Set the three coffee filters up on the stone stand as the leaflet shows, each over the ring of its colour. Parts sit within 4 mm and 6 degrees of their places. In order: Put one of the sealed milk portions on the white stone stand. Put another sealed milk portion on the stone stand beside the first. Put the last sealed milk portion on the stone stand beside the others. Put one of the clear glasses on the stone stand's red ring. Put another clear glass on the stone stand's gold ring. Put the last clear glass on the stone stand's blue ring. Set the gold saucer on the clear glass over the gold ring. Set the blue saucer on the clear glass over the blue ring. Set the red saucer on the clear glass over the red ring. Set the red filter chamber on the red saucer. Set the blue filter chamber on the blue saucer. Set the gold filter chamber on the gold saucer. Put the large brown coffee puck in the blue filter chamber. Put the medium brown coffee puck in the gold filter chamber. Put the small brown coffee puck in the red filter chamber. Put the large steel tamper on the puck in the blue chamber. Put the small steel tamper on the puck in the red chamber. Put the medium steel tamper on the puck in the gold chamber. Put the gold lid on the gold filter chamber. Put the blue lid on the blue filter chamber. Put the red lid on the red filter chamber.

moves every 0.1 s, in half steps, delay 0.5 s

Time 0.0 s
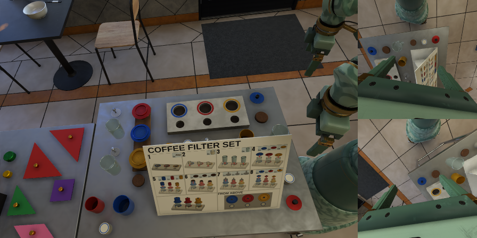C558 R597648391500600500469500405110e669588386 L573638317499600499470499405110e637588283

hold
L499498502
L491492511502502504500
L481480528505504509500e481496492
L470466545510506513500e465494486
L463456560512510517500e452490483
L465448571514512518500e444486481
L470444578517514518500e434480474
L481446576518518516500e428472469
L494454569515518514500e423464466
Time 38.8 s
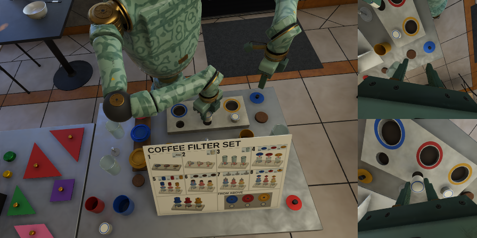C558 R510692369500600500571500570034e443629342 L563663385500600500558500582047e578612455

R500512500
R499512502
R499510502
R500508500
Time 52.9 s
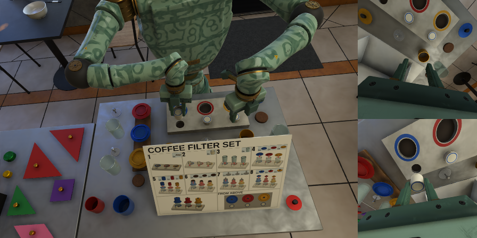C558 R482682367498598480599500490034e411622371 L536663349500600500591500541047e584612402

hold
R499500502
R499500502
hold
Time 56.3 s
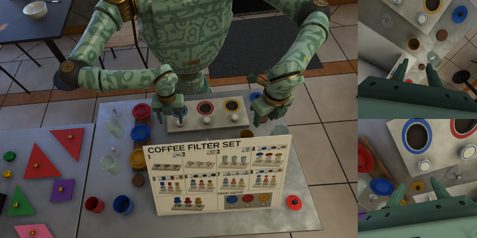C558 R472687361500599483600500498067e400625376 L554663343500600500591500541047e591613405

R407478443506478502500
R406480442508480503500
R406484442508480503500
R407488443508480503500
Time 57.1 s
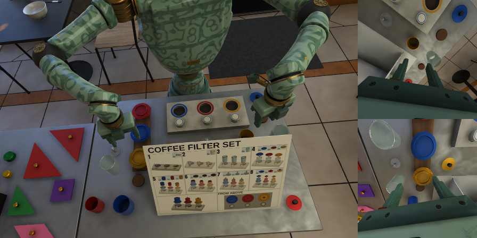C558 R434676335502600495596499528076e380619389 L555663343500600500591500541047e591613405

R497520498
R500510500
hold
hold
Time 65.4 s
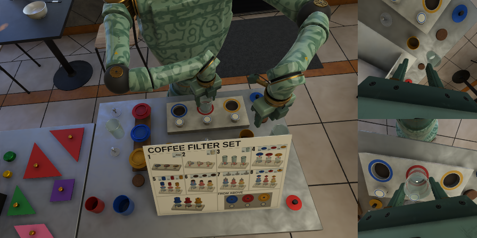C558 R509691387500600500591500541059e439628368 L555663343500600500591500541047e591613405

R468422493 L542550508
R440438486e440458499 L518538503
R415452479e412472505 L504520501
R400460476e396478513 L500508500
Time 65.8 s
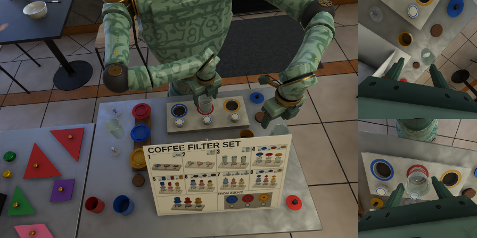C558 R509688387500600500591500541072e439626368 L566668345500600500591500541067e598616410

R391466474
R390474473 L499500502
R388478471
R387484473
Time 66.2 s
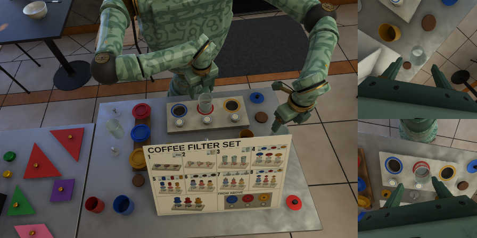C558 R503673385500600500591500541072e433614367 L576678347500600500591500541076e602622414

R391490474
R400494476
R425498482
R450500489
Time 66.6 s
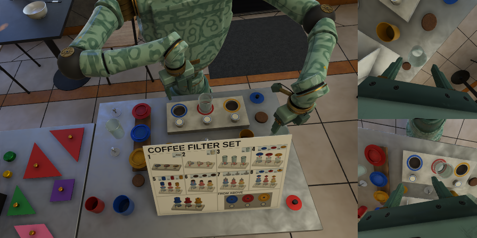C558 R482666379501600500591499541072e409610371 L576679347500600500591500541076e602623414

R476500494
hold
R499500502
R499500502
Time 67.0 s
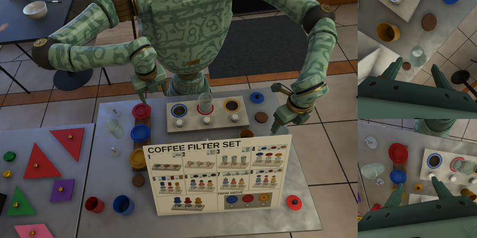C558 R460663373501600500591499541072e387610383 L576680347500600500591500541076e602623414

L499500502
L500508500
L502518501
L502532501
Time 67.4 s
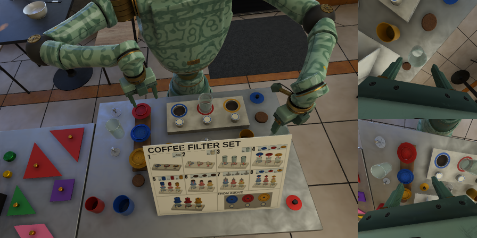C558 R453663371500600500591500541072e382610387 L576679347500600500591500541076e602623414

L499544502
L499548502
L500546500
L500536500
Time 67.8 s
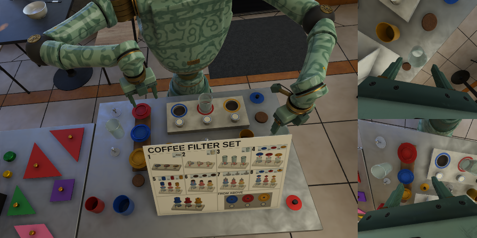C558 R453663371500600500591500541072e382610387 L576681347500600500591500541076e602623414

L499526502499500502490
L499512502
L502504501
L500500500
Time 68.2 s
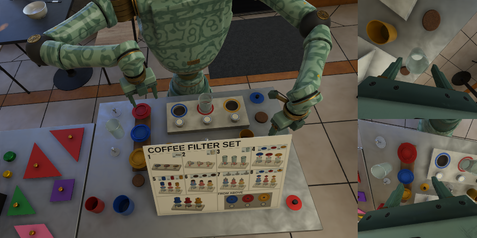C558 R453663371500600500591500541072e382610387 L576690347500600500591500541076e601628414

hold
L499500502500500500487
hold
hold
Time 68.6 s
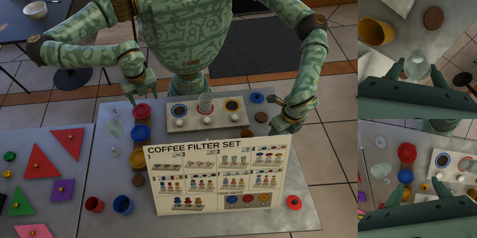C558 R453663371500600500591500541072e382610387 L576695347499600500591500541066e600631414

hold
L502498501500500500493
hold
hold
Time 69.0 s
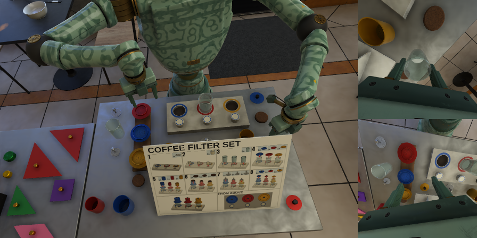C558 R453663371500600500591500541072e382610387 L576695347499600500591501541059e600631414

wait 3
L498498499
hold
hold
L499498502
hold
L499496502
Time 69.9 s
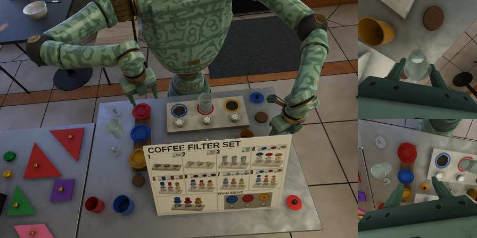C558 R453663371500600500591500541072e382610387 L576695347499600500591501541059e600631414

L499486502
L498474503
L489458514501502498500
L475446529500504500500
L459446547500506500500
L445454564500508500500
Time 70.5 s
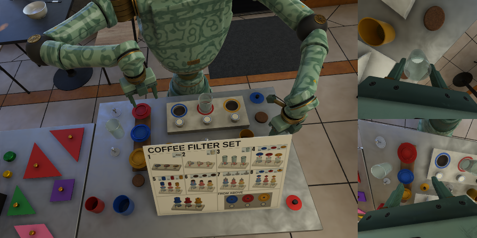C558 R453663371500600500591500541072e382610387 L576694346499600500591501541059e600631414

L438460573503508500500
L435462574503510500500
L434468575502510501500
L433472577502510501500
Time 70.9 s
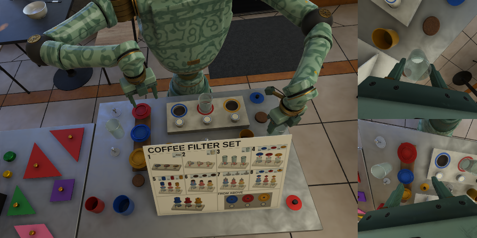C558 R453663371500600500591500541072e382610387 L572686350500600499592500540059e603627415

L433480577502510501500e498488496
L434486575503510500500e492494491
L445500564502508501500
L459512547502506501500
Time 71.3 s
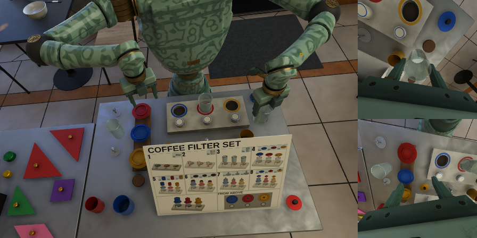C558 R453663371500600500591500541072e382610387 L559677365500600499594500533059e607622418

L475522529
L487524513
L496516505
L499506502
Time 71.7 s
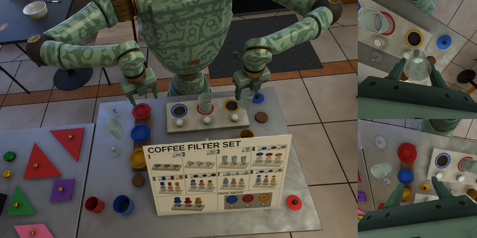C558 R453663371500600500591500541072e382610387 L545674380500600500596500527059e607619418

L500502503
hold
hold
L500498500
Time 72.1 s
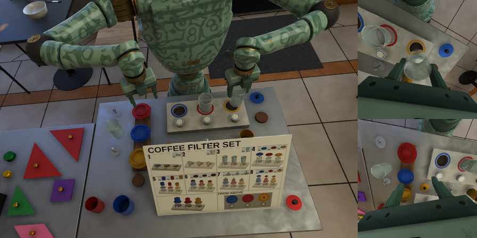C558 R453663371500600500591500541072e382610387 L541679385500600500597500525059e605621417

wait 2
L495504504
L491510508
L489520511
L486526512
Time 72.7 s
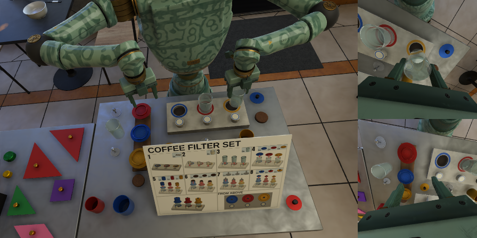C558 R453663371500600500591500541072e382610387 L541679385500600500597500525059e606622417

L491526508
L496520505
L499514502
L499512502
L500510500
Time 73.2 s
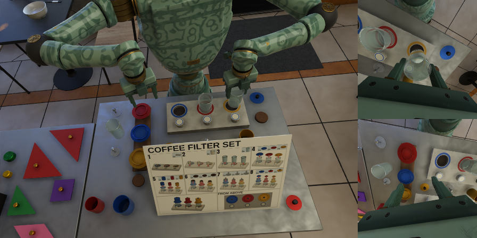C558 R453663371500600500591500541072e382610387 L539682386500600500597500525059e605624416

L502510501
L502512501
L502514501
L500510500
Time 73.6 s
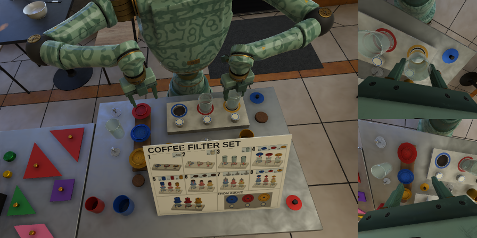C558 R453663371500600500591500541072e382610387 L538687387500600500597500525059e604627416

L499508502
hold
hold
hold
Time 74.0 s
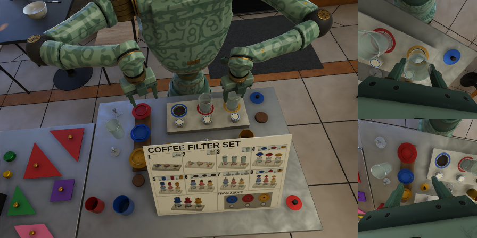C558 R453663371500600500591500541072e382610387 L538689387500600500597500525059e604629417

hold
R488500499 L500500500498500499513
R472502496 L500496500
R446504491 L500486500
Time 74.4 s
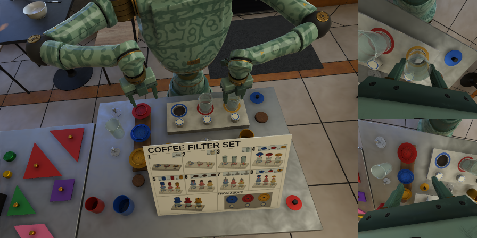C558 R453663371500600500591500541072e382610387 L538691387500600500597500525059e603630417

R425508485500500500503 L500470500
R411514484 L500442500
R404520484 L504422498500502500500
R401528484 L521424486500508500500e515454504
R405534482 L539438469502514501500e519470512
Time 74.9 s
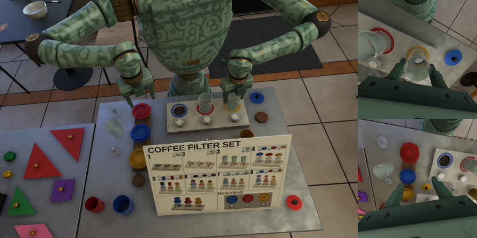C558 R449663370500600500591500541072e380611389 L538691387500600500597500525060e603630417

R420540486 L560452453503520500500e521482519
R439544488 L574458441501524498500
R462540493 L582466437500528500500
R484532498 L583472435500528500500
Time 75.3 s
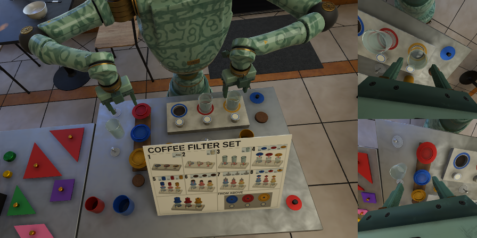C558 R430667366500600500591499541075e369613402 L539678386500600499597500524072e604622416

R497518500 L586478432500528500500
R500506500 L584482434498528499500
L582488437498528499500
R500500500 L573492442498526499500
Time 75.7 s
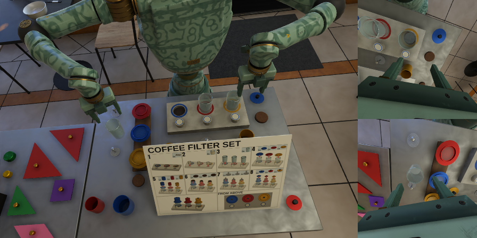C558 R415676363500600501591499541075e363614413 L552668376500600500600500508072e609617419

L554496456498518499500
L534498473498512499500
L515500487
hold
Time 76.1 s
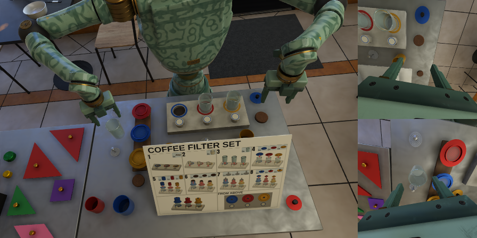C558 R414679363500600500591500541075e363614414 L570664362499600500599501487072e611617422

L500500500
hold
hold
hold
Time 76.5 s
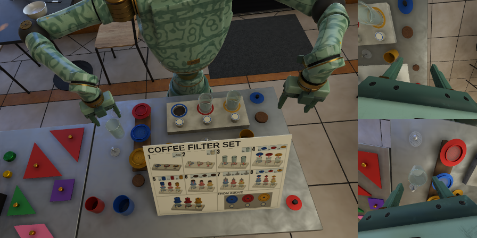C558 R414680363500600500591500541075e363614414 L580663355499600501597501476072e609618420

R502508501
R502518501
R500532500
R503544500
R502548501
R500546500
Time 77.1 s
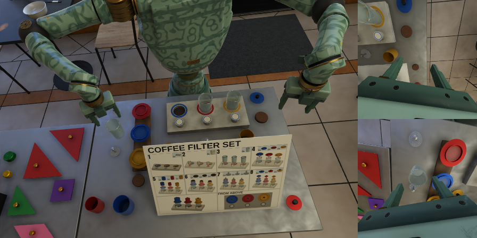C558 R414680363500600500591500541075e363614414 L581663354500600500597500475072e609618420

R499536502
R499526502499500502491
R500512500
R502504501
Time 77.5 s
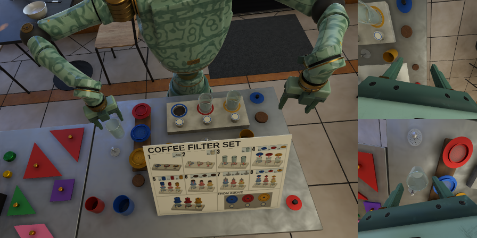C558 R414688363500600501591500541075e363616412 L581663354500600500597500475072e609618420

hold
R499500502
hold
R500500500500500500487
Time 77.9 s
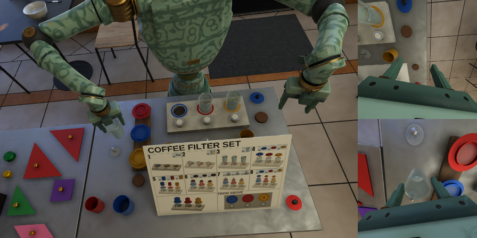C558 R414695363499600500591500541066e364618411 L581663354500600500597500475072e609618420

hold
hold
hold
R499498502500500500493
R499498502500500500504
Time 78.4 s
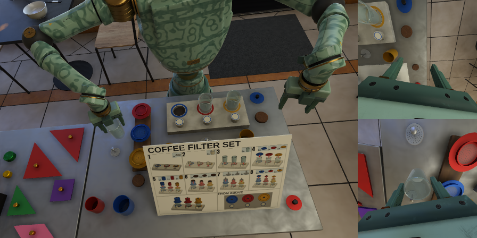C558 R414695363499600500591501541066e364618411 L581663354500600500597500475072e609618420

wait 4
R502486501
R506470502
R519446505
R535428510501500498500
R556424516
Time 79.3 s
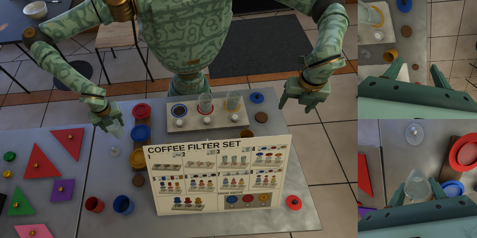C558 R414695363499600500591501541059e364618411 L581663354500600500597500475072e609618420

R575432520
R592450526500500500500
R602468529
R605480531
